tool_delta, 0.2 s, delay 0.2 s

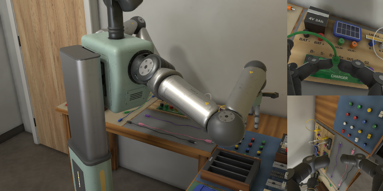R 429 564 1165, 21 70 68, -10 71 -70, 16, tips 0 -18 129, 23 102 129, 0 16 130, -23 102 129. L 128 723 1688, 45 63 63, 88 -18 -45, 6, tips 0 13 129, 23 -77 146, 0 -10 131, -23 -77 145. Base. Camera 849, -1 40 92, 100 3 0

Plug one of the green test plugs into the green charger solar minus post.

R499499500500500500499t500499500i500500500m500500500r500500500 L490475551505512521494t500486490i500499500m500524483r500500500 B500500500
